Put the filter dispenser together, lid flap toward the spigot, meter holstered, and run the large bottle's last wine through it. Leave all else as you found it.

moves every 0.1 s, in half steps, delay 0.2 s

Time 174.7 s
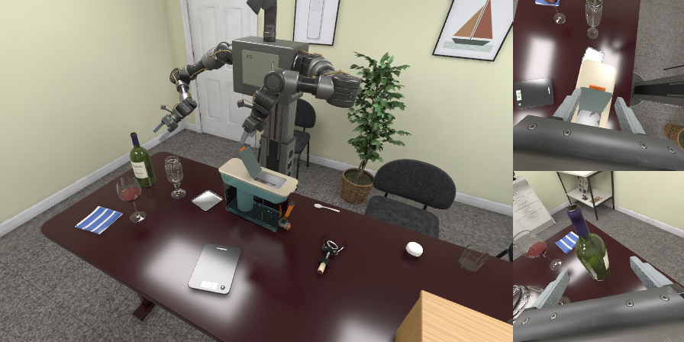C535 R361673581431558456447500585110e381618672 L492633501464591522552500586062e577570476

hold
R500500500
hold
hold
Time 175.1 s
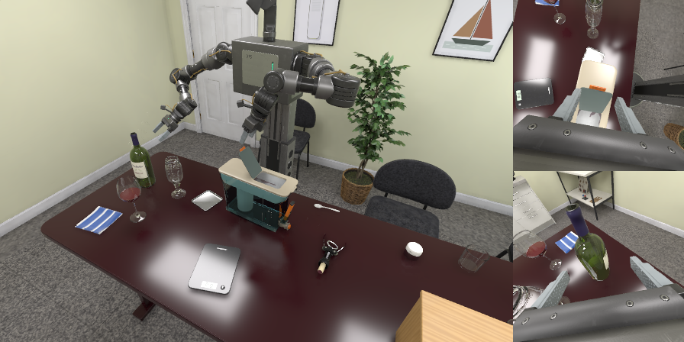C535 R361673581431558456447500585110e381618672 L492634501464591522552500586062e577570476

hold
L491522505
L481544511
L478556515
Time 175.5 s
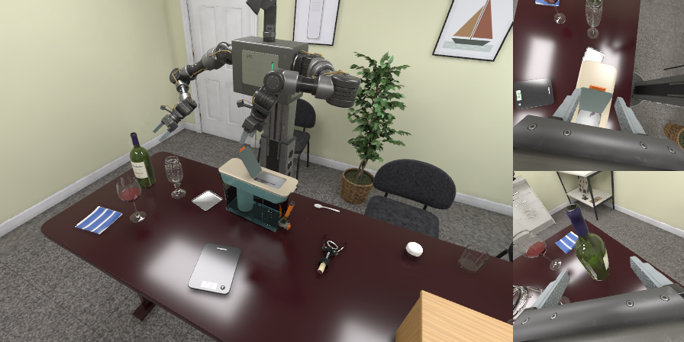C535 R361673581431558456447500585110e381618672 L491634501464591522552500586062e577570476

L477548513
L481540511
L488530508
L495518506
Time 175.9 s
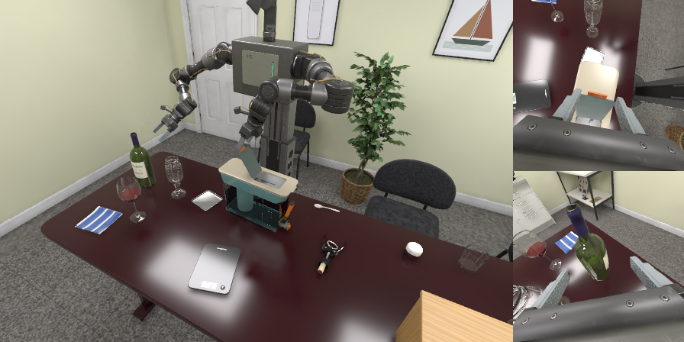C535 R361673581431558456447500585110e381618672 L487643504464591522552500586062e571577476

hold
hold
L500500500500500500476
hold
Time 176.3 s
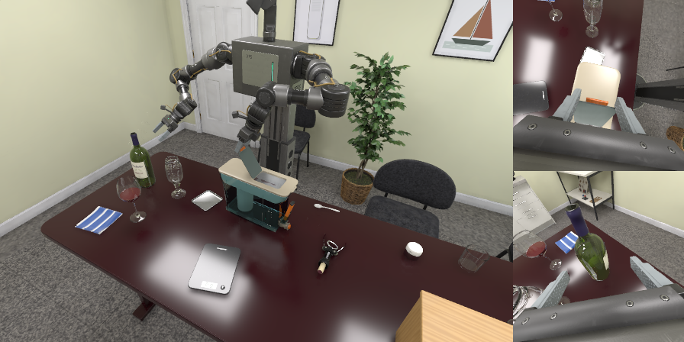C535 R361673581431558456447500585110e381618672 L486647505464591522552500586062e570579476

hold
hold
hold
hold
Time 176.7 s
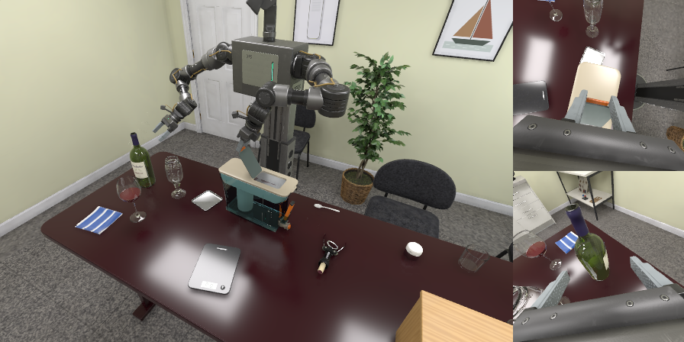C535 R361673581431558456447500585110e381618672 L486647505464591522552500586040e570579476

hold
hold
L525484484
L552470470
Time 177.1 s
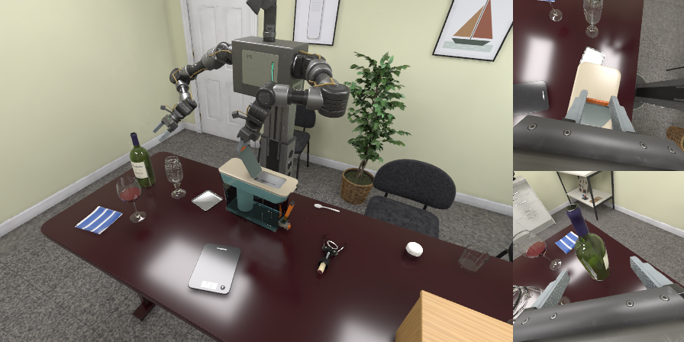C535 R361673581431558456447500585110e381618672 L486647505464591522552500586040e570579476

L572464458
L576474456
L577486454
L576496453498500499500e577486515
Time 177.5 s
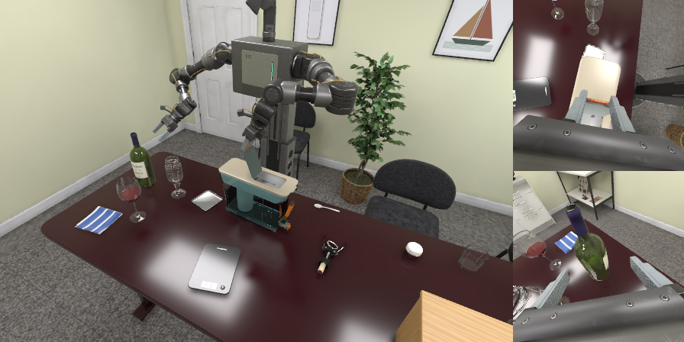C535 R361674581431558456447500585110e381618672 L493642500464591522552500586040e579576476

L573508456
L572518458
L571528459
L569538458
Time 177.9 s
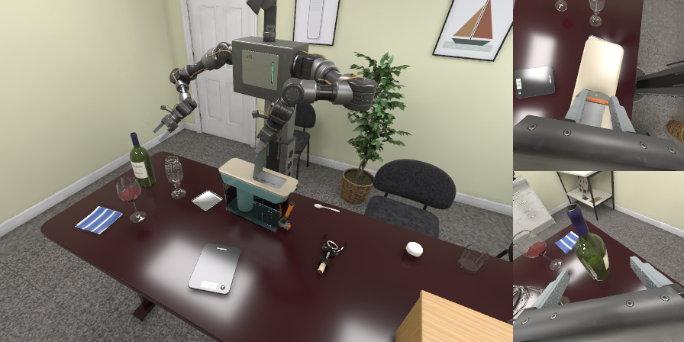C535 R361673581431558456447500585110e381618672 L510641490463591521552501586040e598575480

L564548461
L559556465
L549564470
L542570472
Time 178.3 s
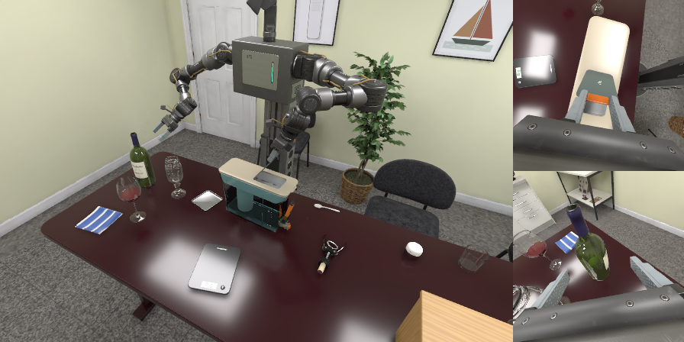C535 R361673581431558456447500585110e381618672 L523649483464591521552500586040e607578484

L535576479
L528578484
L519566489
L511550493
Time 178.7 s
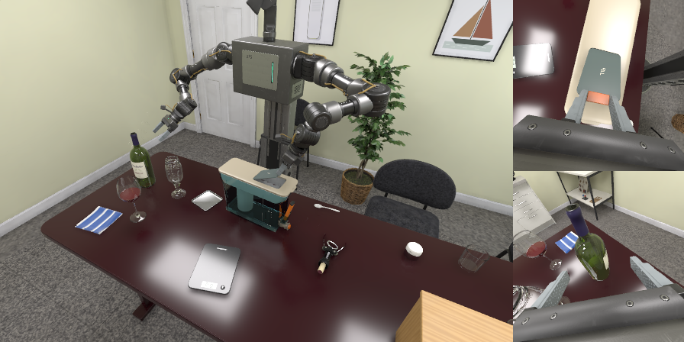C535 R361673581431558456447500585110e381618672 L531663478464591521552500586040e610584486

L505534497
L501526498
L501514498
hold
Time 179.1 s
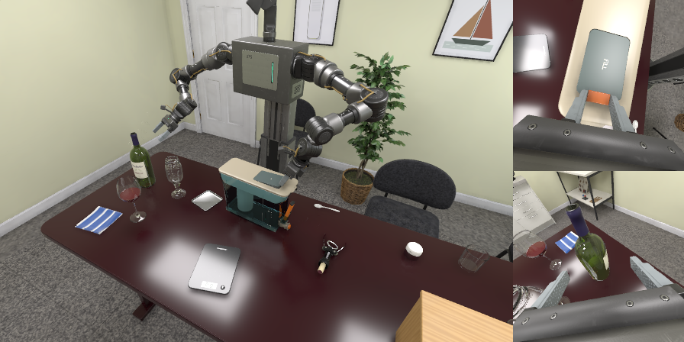C535 R361673581431558456447500585110e381618672 L533672476464591522552500586040e610587486

hold
hold
hold
L500500500500500500520
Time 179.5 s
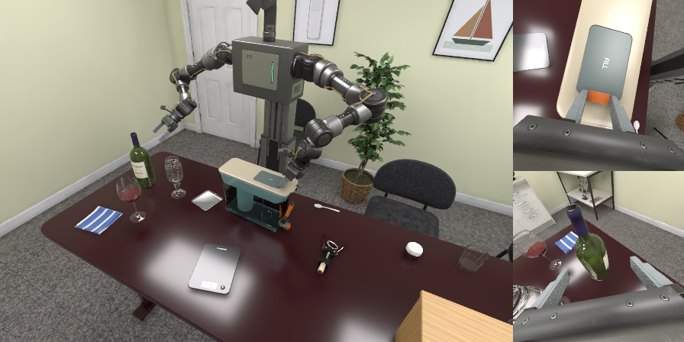C535 R361673581431558456447500585110e381618672 L533673476464591521552500586040e610588486

hold
hold
hold
L503496500
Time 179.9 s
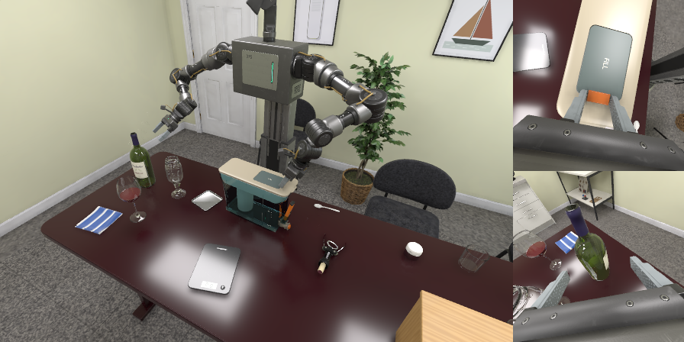C535 R361673581431558456447500585110e381618672 L533673476464591521552500586049e610588486

L508472496
L512442492500500500504
L516424490e519456505
L519422489500500500523e521458509
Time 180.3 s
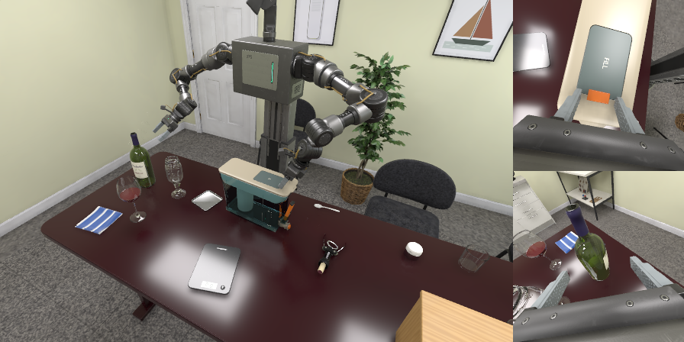C535 R361673581431558456447500585110e381618672 L533672476464591522552500586060e611587486

L522422489
L522424489500500500532
L522422485
L521428486
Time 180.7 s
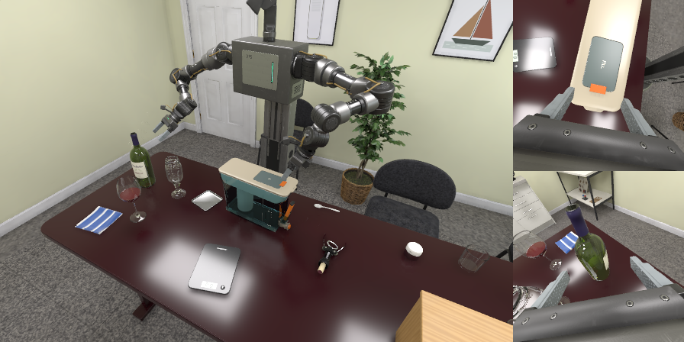C535 R361673581431558456447500585110e381618672 L537657474464591521551501586087e615579488

L515452491
hold
hold
hold
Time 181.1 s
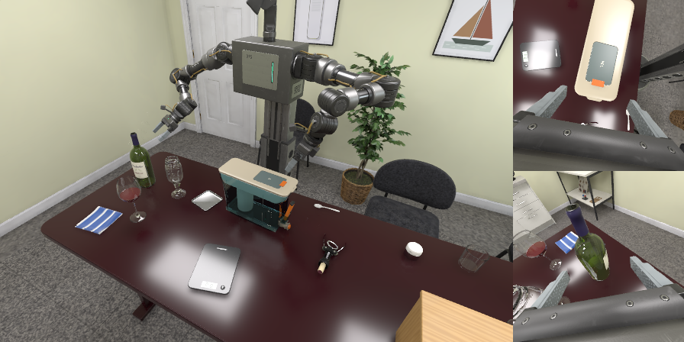C535 R361673581431558456447500585110e381618672 L541643472464591521551501586110e618574490

hold
hold
hold
hold
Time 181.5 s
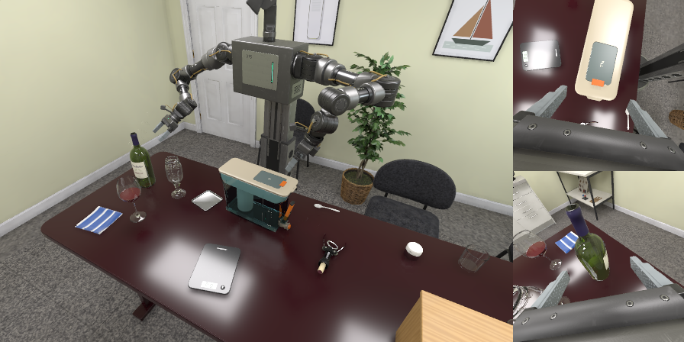C535 R361673581431558456447500585110e381618672 L541643471464591521552501586110e618574489

hold
hold
hold
hold
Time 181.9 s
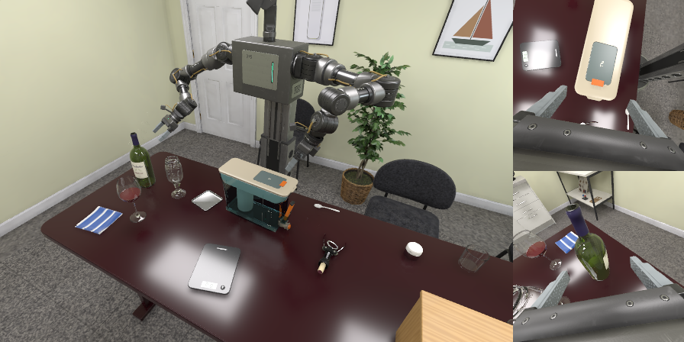C535 R361673581431558456447500585110e381618672 L541643472464591521552501586110e618574489

hold
hold
hold
hold
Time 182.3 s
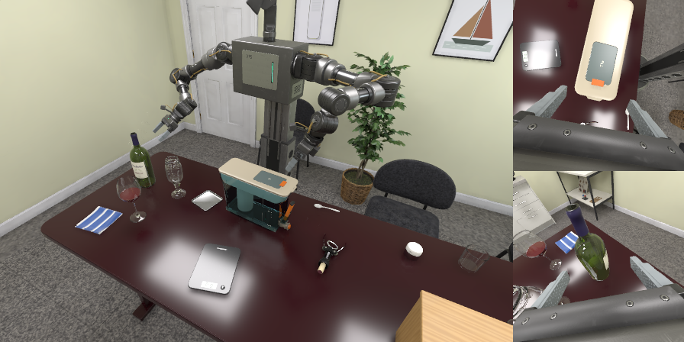C535 R361673581431558456447500585110e381618672 L541643471464591521552501586110e618574489

hold
hold
hold
hold
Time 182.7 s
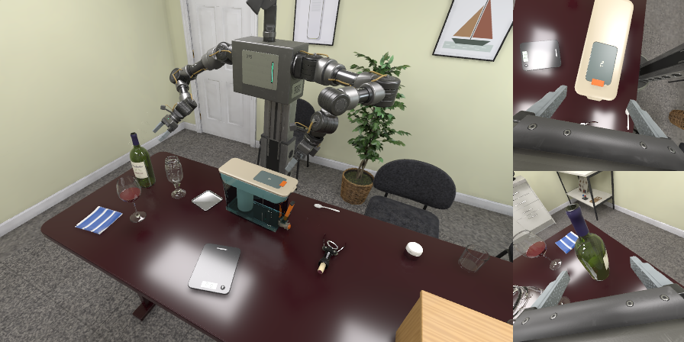C535 R361673581431558456447500585110e381618672 L541643471464591521552501586110e618574489

hold
hold
hold
hold
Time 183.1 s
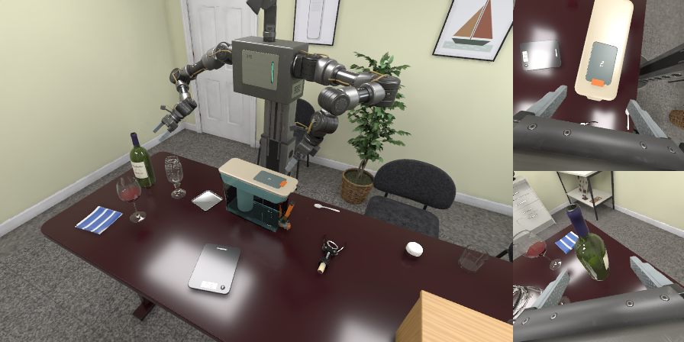C535 R361673581431558456447500585110e381618672 L541643471464591521552501586110e618574489

hold
hold
hold
hold
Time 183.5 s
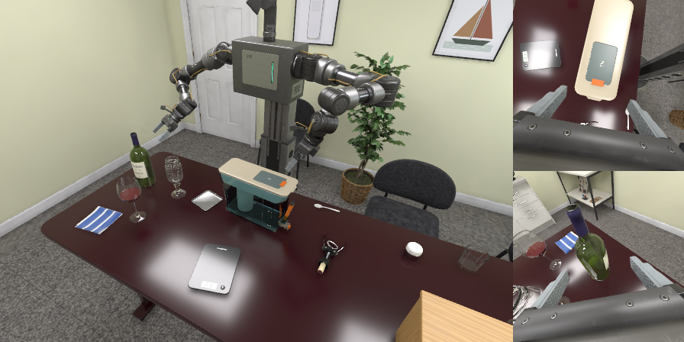C535 R361673581431558456447500585110e381618672 L541643471464591521552501586110e618574489

hold
hold
hold
hold
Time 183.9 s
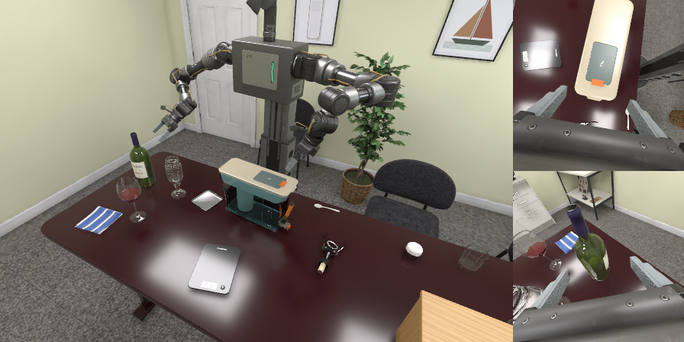C535 R361673581431558456447500585110e381618672 L541643471464591521552501586110e618574489

hold
hold
hold
hold
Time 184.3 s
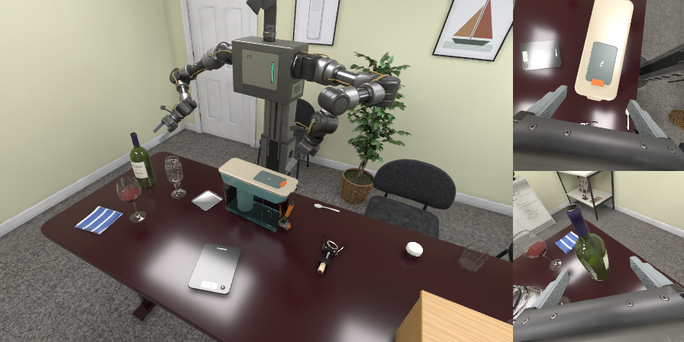C535 R361673581431558456447500585110e381618672 L541643471464591521552501586110e618574489

hold
hold
hold
hold
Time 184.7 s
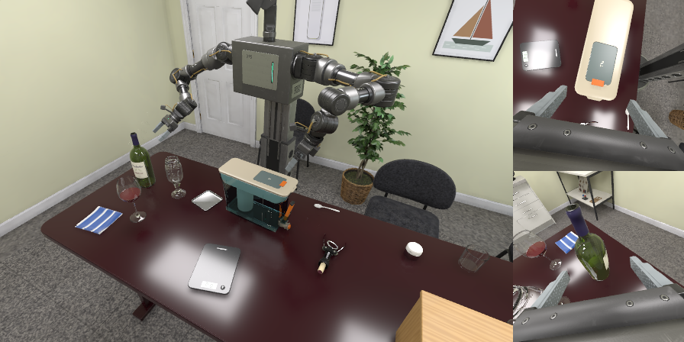C535 R361673581431558456447500585110e381618672 L541643471464591521552501586110e618574489

hold
hold
hold
hold
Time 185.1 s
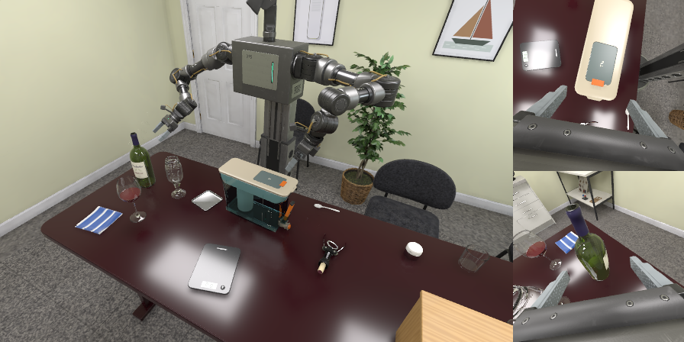C535 R361673581431558456447500585110e381618672 L541643471464591521552501586110e618574489

hold
hold
hold
hold
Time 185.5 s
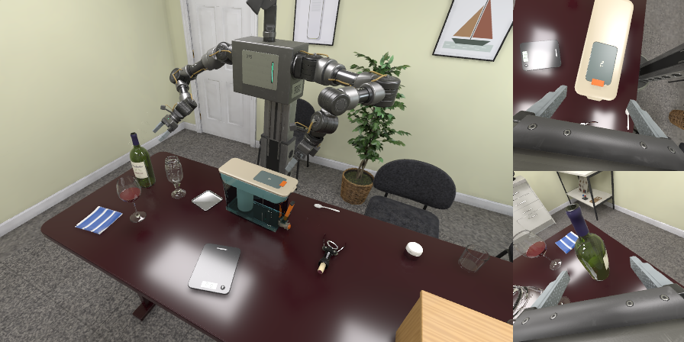C535 R361673581431558456447500585110e381618672 L541643471464591521552501586110e618574489

hold
hold
hold
hold
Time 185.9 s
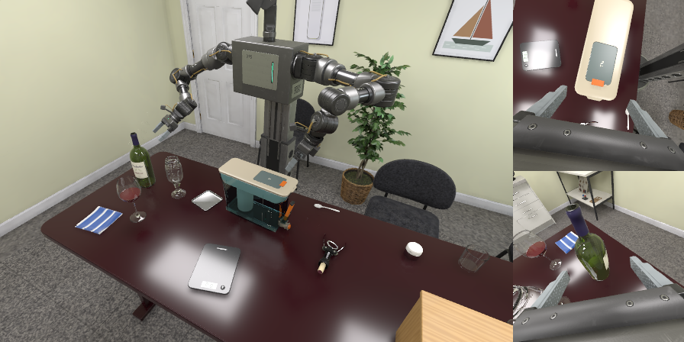C535 R361673581431558456447500585110e381618672 L541643471464591521552501586110e618574489

hold
hold
hold
hold
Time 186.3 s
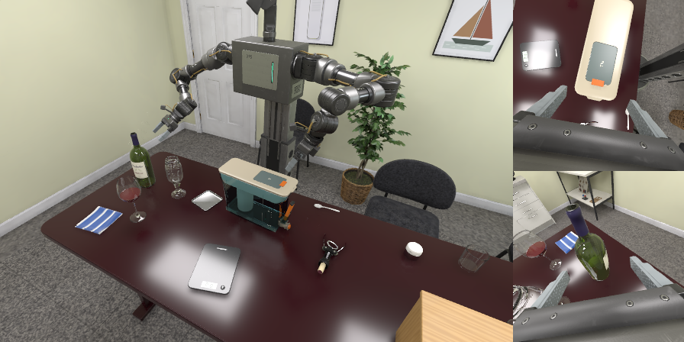C535 R361673581431558456447500585110e381618672 L541643471464591521552501586110e618574489

hold
hold
hold
hold
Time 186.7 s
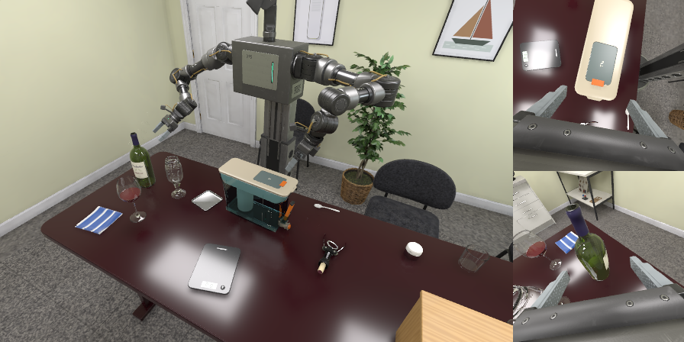C535 R361673581431558456447500585110e381618672 L541643471464591521552501586110e618574489

hold
hold
hold
hold
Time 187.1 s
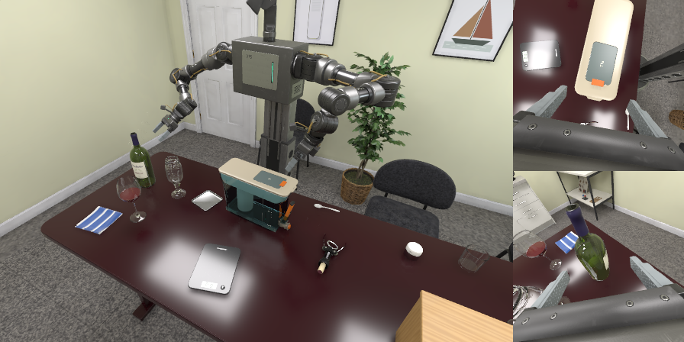C535 R361673581431558456447500585110e381618672 L541643471464591521552501586110e618574489

hold
hold
hold
hold
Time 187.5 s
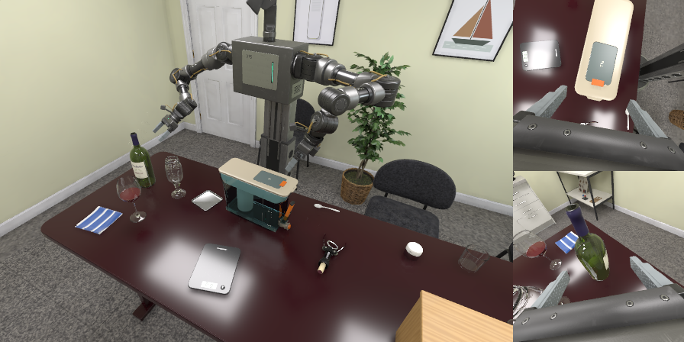C535 R361673581431558456447500585110e381618672 L541643471464591521552501586110e618574489

hold
hold
hold
hold
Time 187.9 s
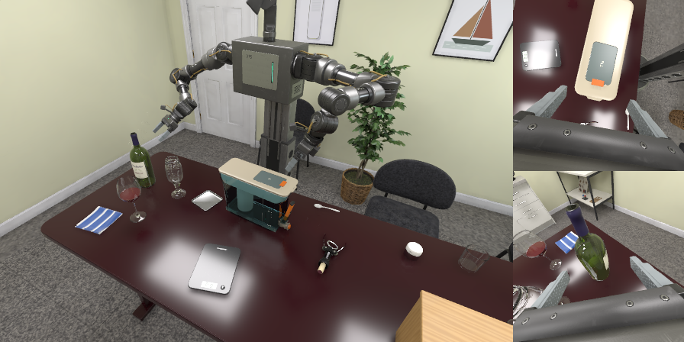C535 R361673581431558456447500585110e381618672 L541643471464591521552501586110e618574489

hold
hold
hold
hold
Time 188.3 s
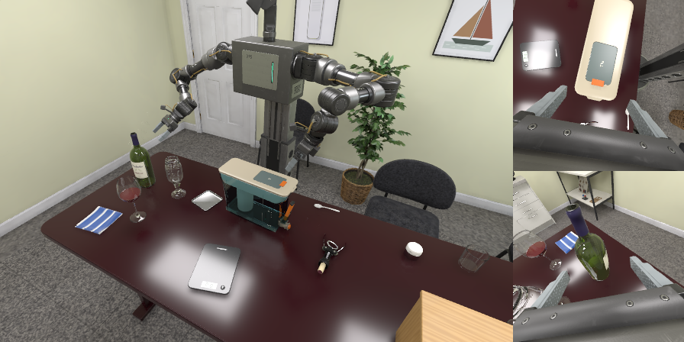C535 R361673581431558456447500585110e381618672 L541643471464591521552501586110e618574489

hold
hold
hold
hold
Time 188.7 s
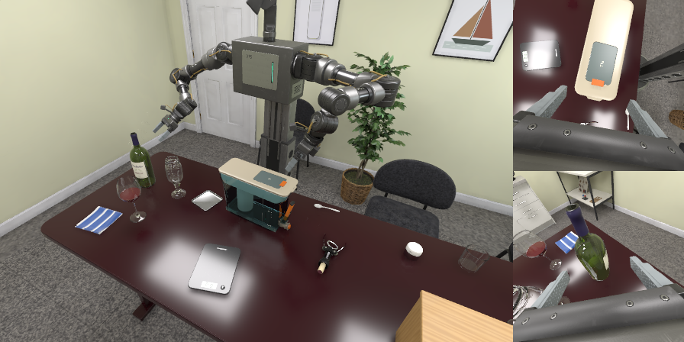C535 R361673581431558456447500585110e381618672 L541643471464591521552501586110e618574489

hold
hold
hold
hold
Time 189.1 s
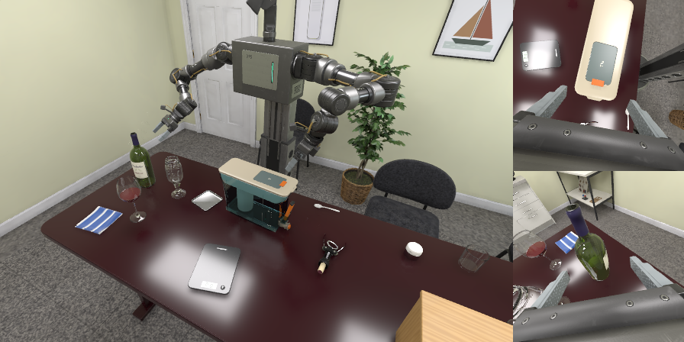C535 R361673581431558456447500585110e381618672 L541643471464591521552501586110e618574489

hold
hold
hold
hold
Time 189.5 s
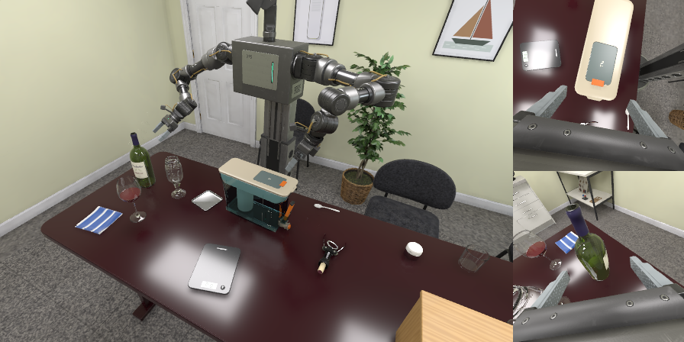C535 R361673581431558456447500585110e381618672 L541643471464591521552501586110e618574489

hold
hold
hold
hold
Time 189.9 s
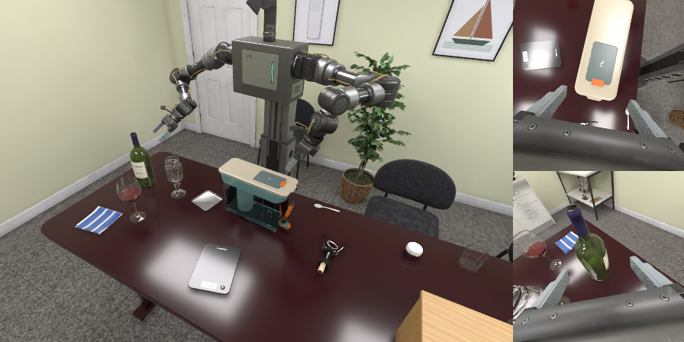C535 R361673581431558456447500585110e381618672 L541643471464591521552501586110e618574489

hold
hold
hold
hold
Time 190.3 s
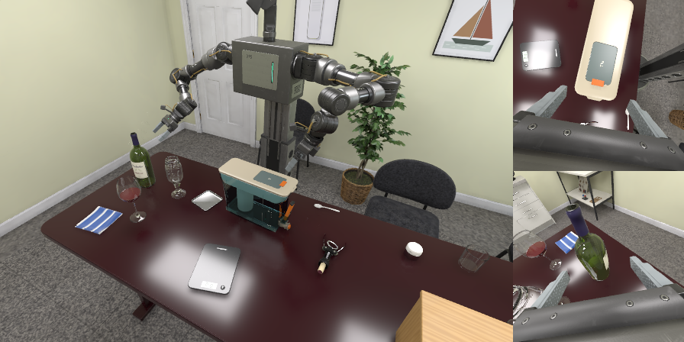C535 R361673581431558456447500585110e381618672 L541643471464591521552501586110e618574489

hold
hold
hold
hold
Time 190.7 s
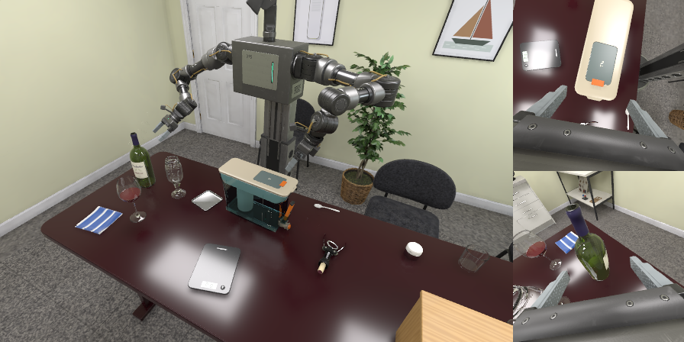C535 R361673581431558456447500585110e381618672 L541643471464591521552501586110e618574489

hold
hold
hold
hold
